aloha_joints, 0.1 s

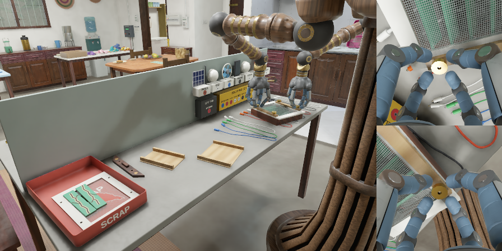R joints 49 93 -118 128 74 -66 -109, 498 -194 882, 0 0 -100, -98 -19 0, 37, tips 0 -28 179, 29 0 179, 0 28 179, -29 0 179. L joints 19 96 -118 100 91 -61 112, 632 8 881, 0 0 -100, -84 -54 0, 38, tips 0 29 179, 29 0 179, 0 -29 178, -28 0 179. Torso joints 362. Base. Camera -589 1009 1397, 85 -36 -39, -40 -91 -3
[0.339, 1.673, -2.066, 1.740, 1.589, -1.065, 1.948, 0.19, 0.000, 0.029, 0.179, 0.029, 0.000, 0.179, 0.000, -0.029, 0.178, -0.028, 0.000, 0.179, 0.856, 1.631, -2.067, 2.238, 1.296, -1.148, -1.902, 0.19, 0.000, -0.028, 0.179, 0.029, 0.000, 0.179, 0.000, 0.028, 0.179, -0.029, 0.000, 0.179, 0.362, 0.000, 0.000, 0.000]

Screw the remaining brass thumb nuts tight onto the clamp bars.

[0.336, 1.675, -2.070, 1.738, 1.593, -1.062, 2.331, 0.19, 0.000, 0.029, 0.179, 0.029, 0.000, 0.179, 0.000, -0.029, 0.178, -0.028, 0.000, 0.179, 0.831, 1.673, -2.098, 2.235, 1.312, -1.097, -2.308, 0.19, 0.000, -0.028, 0.179, 0.029, 0.000, 0.179, 0.000, 0.028, 0.178, -0.028, 0.000, 0.179, 0.362, 0.000, 0.000, 0.000]
